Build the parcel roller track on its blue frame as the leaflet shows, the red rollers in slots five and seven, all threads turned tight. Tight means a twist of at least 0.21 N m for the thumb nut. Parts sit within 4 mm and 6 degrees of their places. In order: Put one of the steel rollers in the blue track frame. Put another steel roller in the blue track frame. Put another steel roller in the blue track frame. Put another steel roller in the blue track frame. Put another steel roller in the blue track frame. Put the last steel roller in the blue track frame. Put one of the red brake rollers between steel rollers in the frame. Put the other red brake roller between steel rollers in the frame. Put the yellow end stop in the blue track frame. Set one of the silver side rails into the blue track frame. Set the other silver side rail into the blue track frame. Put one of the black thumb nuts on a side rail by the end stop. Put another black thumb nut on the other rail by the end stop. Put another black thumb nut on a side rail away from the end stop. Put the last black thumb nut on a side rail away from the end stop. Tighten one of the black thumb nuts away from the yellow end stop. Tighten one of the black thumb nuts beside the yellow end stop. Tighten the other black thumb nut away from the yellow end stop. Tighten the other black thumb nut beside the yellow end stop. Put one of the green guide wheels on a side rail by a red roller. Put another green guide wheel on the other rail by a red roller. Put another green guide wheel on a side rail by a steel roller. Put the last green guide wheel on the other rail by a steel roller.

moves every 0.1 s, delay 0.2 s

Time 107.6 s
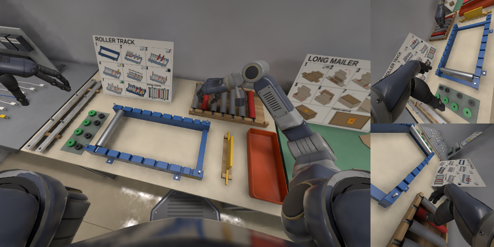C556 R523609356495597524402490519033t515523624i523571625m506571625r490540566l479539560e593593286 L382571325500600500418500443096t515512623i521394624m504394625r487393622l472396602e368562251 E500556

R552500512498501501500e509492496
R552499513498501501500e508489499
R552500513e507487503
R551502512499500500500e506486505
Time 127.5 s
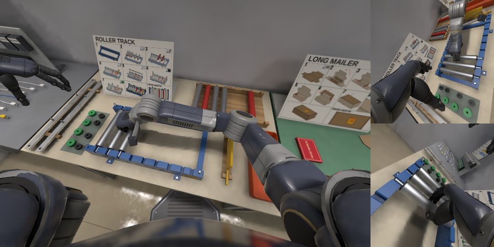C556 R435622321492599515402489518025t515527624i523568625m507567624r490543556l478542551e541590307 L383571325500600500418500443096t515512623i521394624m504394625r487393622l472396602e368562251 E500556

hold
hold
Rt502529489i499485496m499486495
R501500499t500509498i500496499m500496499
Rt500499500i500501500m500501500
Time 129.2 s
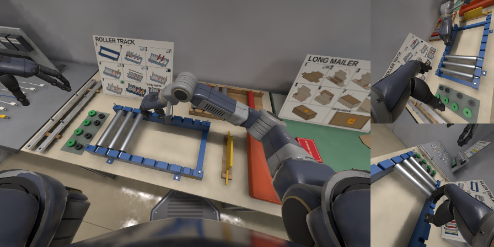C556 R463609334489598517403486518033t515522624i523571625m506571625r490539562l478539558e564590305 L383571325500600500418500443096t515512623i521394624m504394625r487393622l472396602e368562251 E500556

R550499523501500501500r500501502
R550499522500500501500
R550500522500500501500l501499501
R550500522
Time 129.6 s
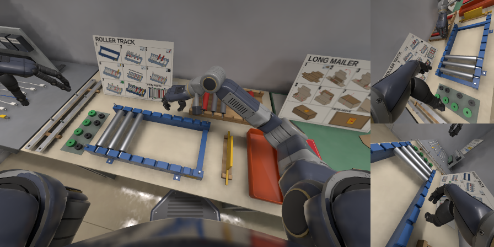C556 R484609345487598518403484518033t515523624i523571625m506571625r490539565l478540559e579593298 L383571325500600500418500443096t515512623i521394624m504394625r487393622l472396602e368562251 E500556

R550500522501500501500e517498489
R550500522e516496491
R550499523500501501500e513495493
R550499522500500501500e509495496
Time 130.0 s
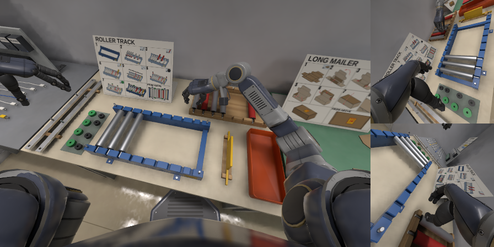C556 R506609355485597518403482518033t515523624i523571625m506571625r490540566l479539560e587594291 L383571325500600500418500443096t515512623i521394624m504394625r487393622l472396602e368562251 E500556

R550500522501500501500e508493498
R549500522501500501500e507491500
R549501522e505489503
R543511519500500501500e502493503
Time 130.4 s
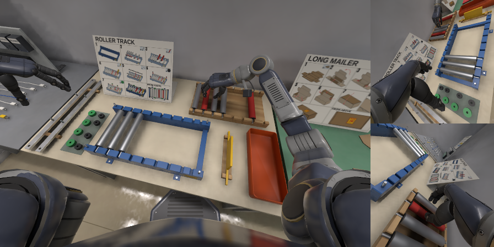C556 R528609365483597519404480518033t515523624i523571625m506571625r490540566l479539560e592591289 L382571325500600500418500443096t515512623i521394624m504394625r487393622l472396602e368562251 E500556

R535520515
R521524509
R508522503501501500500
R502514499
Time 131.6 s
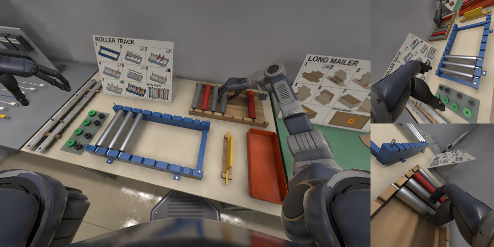C556 R549624375481596520404478518032t515523624i523571625m506571625r490540566l479539560e591592289 L382571325500600500418500443096t515512623i521394624m504394625r487393622l472396602e368562251 E500556

hold
hold
Rt500503500i500496500m500496500
R501500499t500504500
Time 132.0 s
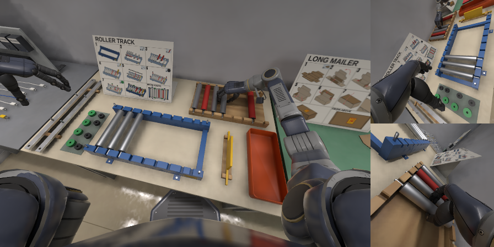C556 R549628375481596519404478518033t515523624i523571625m506571625r490540566l479539560e590594288 L382571325500600500418500443096t515512623i521394624m504394625r487393622l472396602e368562251 E500556

Rt500501500i500496500m500496500
Ri500499500m500501500
Rt501515497i499492498m500493498r500500499l500501499
Rt503531489i498485495m499486494r500500497l500500497
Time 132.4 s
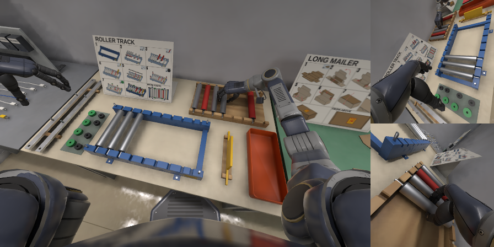C556 R549628375481596520404478518029t515524624i524568626m506568625r490540566l479539560e590594288 L383571325500600500418500443096t515512623i521394624m504394625r487393622l472396602e368562251 E500556

Rt505541481i498479492m499480491l501500497
Rt505540482r500500497l501500497
Ri497478492m499480491r500500497l501501497
R500497499
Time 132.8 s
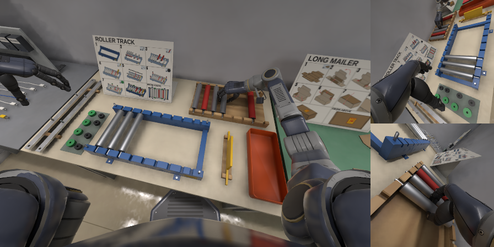C556 R549628375482596519404478518025t515527624i524567625m506567625r490540563l479539557e590594288 L382571325500600500418500443096t515512623i521394624m504394625r487393622l472396602e368562251 E500556

R500486499r500500497l500500498
R500471499r500500497l500500498e507487504
R497458497e509483504
R492452492r500501498l500501498e508484504
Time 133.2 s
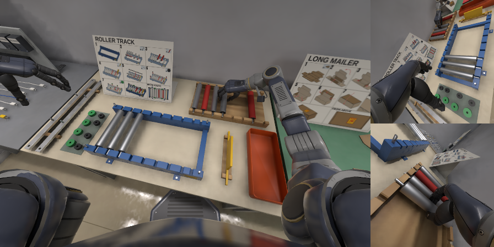C556 R549624375482596519404478518025t515527624i522567625m506566624r490540560l479540554e590593288 L382571325500600500418500443096t515512623i521394624m504394625r487393622l472396602e368562250 E500556

R479461483500500499500e506493499
R467475475500500498500e503502495
R460488470500500498500m500481492r499501499l500501499e500508493
R458495468499501499500e499510493
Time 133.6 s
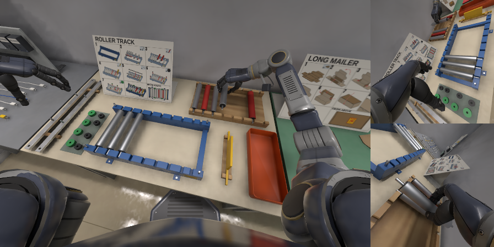C556 R542607370483597520404479518025t515527624i522567625m506566624r491541558l479541552e594588289 L382571325500600500418500443096t515512623i521394624m504394625r487393622l472396602e368562251 E500556

R457499467499501499500
R457499467500500498500t504540481r500501499
R457499467500500498500
R457499467499500499500e492503505
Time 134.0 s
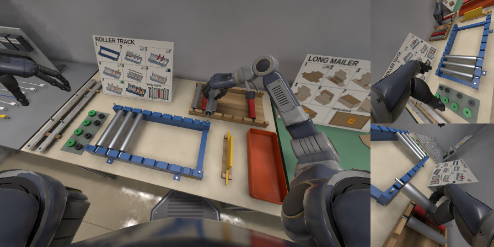C556 R523606356486597519403482519025t515527624i523567625m507567625r490541557l478541551e594592286 L382571325500600500418500443096t515512623i521394624m504394625r487393622l472396602e368562251 E500556

R457499468499500499500e491500509
R457499469500500499500
R456499469500500498500
R455499470
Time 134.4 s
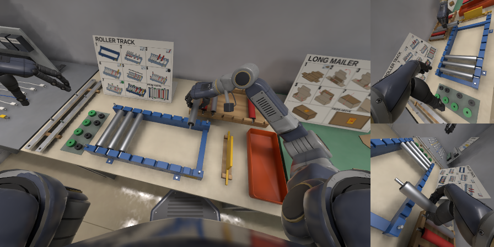C556 R504606342489598518403485520025t515527624i523567625m507567625r490542556l478542551e591594288 L383571325500600500418500443096t515512623i521394624m504394625r487393622l472396602e368562251 E500556

R454499472499500499500
R454499473499500499500e471492523
R453498476e467490523
R452499478500501500500e462492521
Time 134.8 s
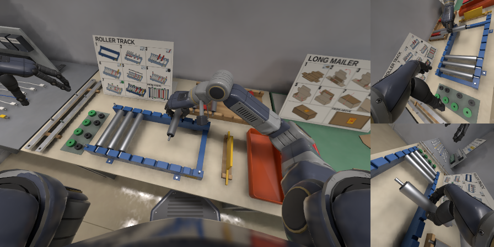C556 R483606330492598517403488520025t515527624i523567625m507567625r490542556l478542551e581593296 L383571325500600500418500443096t515512623i521394624m504394625r487393622l472396602e368562251 E500556

R451499482e457492519
R451500485501500500500e456491516
R455507489e460495510
R462515491e467501504
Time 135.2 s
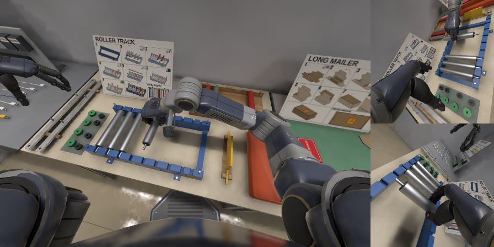C556 R461606321493598517403489521025t515527624i523567625m507567625r490542556l478542551e565589306 L383571325500600500418500443096t515512623i521394624m504394625r487393622l472396602e368562251 E500556

R478520494
R492520497
R500512499
R502504499
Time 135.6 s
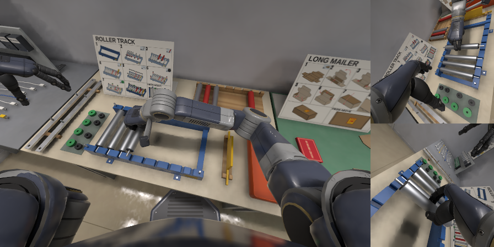C556 R448613318493598518403489520025t515527624i523567625m507567625r490542556l478542551e551589308 L383571325500600500418500443096t515512623i521394624m504394625r487393622l472396602e368562251 E500556

hold
hold
R501500500501499500500
R501502500502499500500
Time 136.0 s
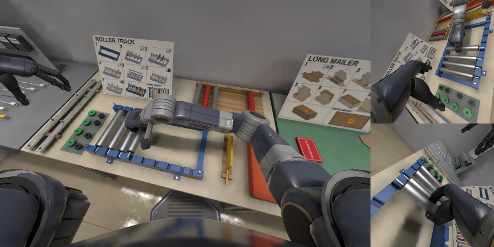C556 R447615318493598518403489520025t515527624i523567625m507567625r490542556l478542551e551591307 L383571325500600500418500443096t515512623i521394624m504394625r487393622l472396602e368562251 E500556

R502507499502499500500
R502512498
R501514499
R501512499
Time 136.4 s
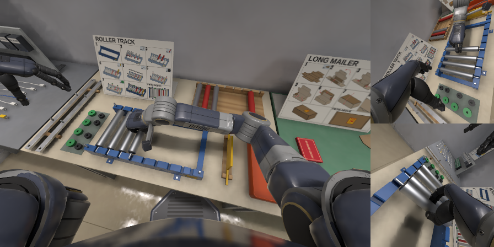C556 R447618318493598520402489519025t515527624i523567625m507567625r490542556l478542551e552592306 L383571325500600500418500443096t515512623i521394624m504394625r487393622l472396602e368562251 E500556

R501506499
hold
hold
Rt502521493i500489497m499489496
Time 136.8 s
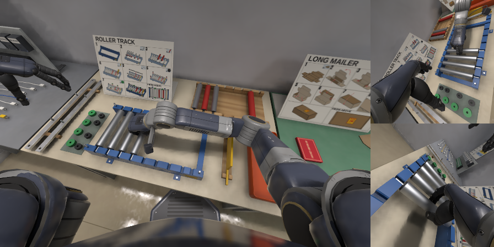C556 R447622318492598520402489519025t515527624i523567625m507567625r490542556l478542551e552595305 L383571325500600500418500443096t515512623i521394624m504394625r487393622l472396602e368562251 E500556

Rt500501500i500500501m500499500
Rt500499500i500502500m500501500
R501497499t500498500i499503500m500503500
R501486499t500498499i499503499m500503499
R503474500m500503500e498485509
R514470507t500497500i500501500m500501500r500499502l500499501
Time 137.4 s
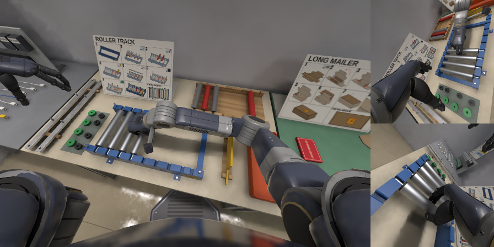C556 R447621318493598520402489519030t515524624i523570625m507569625r490542556l478542551e552594305 L383571325500600500418500443096t515512623i521394624m504394625r487393622l472396602e368562251 E500556

R526472516t500499500i501499500r500499504
R535482522500500501500t500500501m499500500l500498505
R542494526500500502500i501499500r500499506l500499504
R544499528
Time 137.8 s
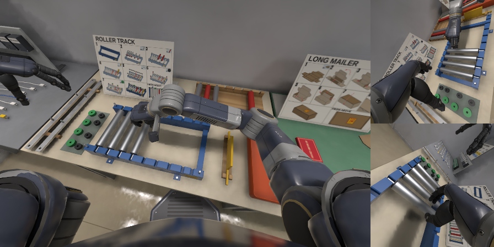C556 R455609323492598520402488518034t515522624i523571625m507571625r490541559l478541552e556589308 L383571325500600500418500443096t515512623i521394624m504394625r487393622l472396602e368562251 E500556

R544500528500500502500r500499504l501500502e534503486
R544500527r500500502
R544500528500500501500r500500502l500500502
R544500528499500501500l500500502
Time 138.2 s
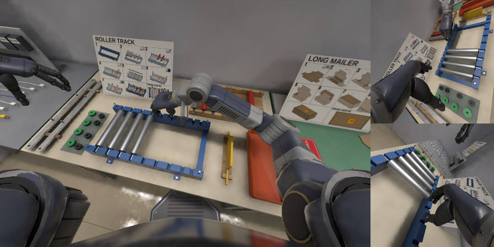C556 R474609336489597520403485519033t515523624i524570625m507571625r490540564l478540557e572591302 L383571325500600500418500443096t515512623i521394624m504394625r487393622l472396602e368562251 E500556

R544500528499500502500
R544500527500500502500e518500489
R544500527l501500501e516497491
R544499528500500501500e512497493
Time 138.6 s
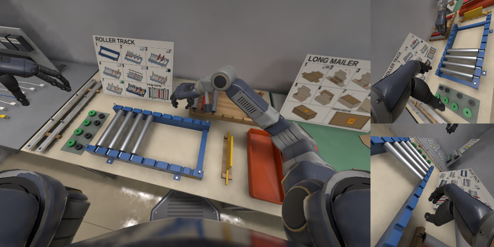C556 R493609349486597520403483519033t515523624i524570625m506571625r490540566l478539559e582593295 L383571325500600500418500443096t515512623i521394624m504394625r487393622l472396602e368562251 E500556

R543500528500500502500e509497495
R544500528e507496498
R544500528500500501500e505493501
R544500528500500502500e504491503
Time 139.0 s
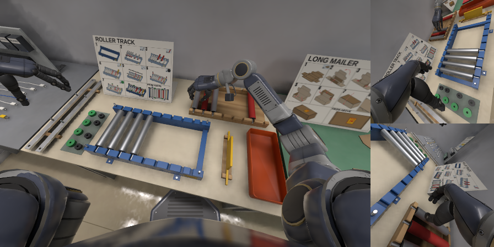C556 R512609361484597520404480518033t515523624i524570625m507571625r490540566l479539559e588592292 L383571325500600500418500443096t515512623i521394624m504394625r487393622l472396602e368562251 E500556

R543502526e502490505
R537511523501500501500
R528521518
R517524509500500500500
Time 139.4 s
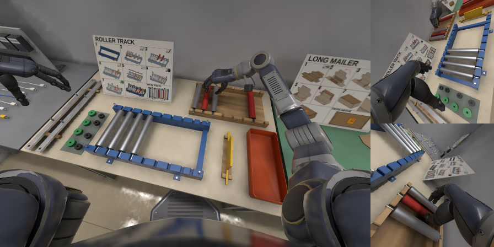C556 R531610373482596520404478518033t515523624i524570625m506571625r490540566l479539559e590588292 L383571325500600500418500443096t515512623i521394624m504394625r487393622l472396602e368562251 E500556

R507521503
R502512500
R500504499
hold
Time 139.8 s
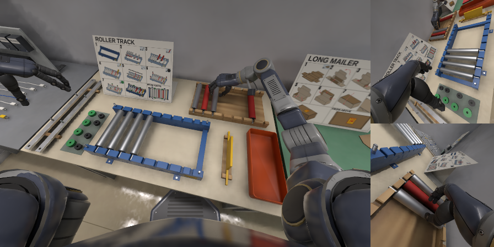C556 R537620378481596520404478518033t515523624i524570625m506571625r490540566l479539559e588590293 L382571325500600500418500443096t515512623i521394624m504394625r487393622l472396602e368562251 E500556

hold
R501508498500500501500
R501516498
R501517499
